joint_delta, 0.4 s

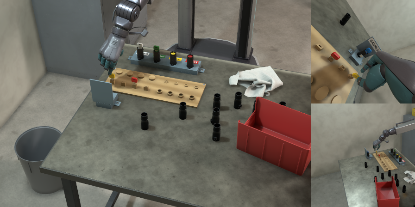R joints 11 79 272 -8 -40 -12, 885 -185 67, 0 -26 -97, 100 -1 0, 2, tips 15 32 121, 16 63 122, 6 36 86, -9 31 78, -18 32 70. Torso joints 676. Base. Camera 2237 465 1192, -71 -25 -66, -31 95 -3

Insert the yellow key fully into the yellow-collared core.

R500489502498512502498t500507501i501494499m500500500r500500500l500500501
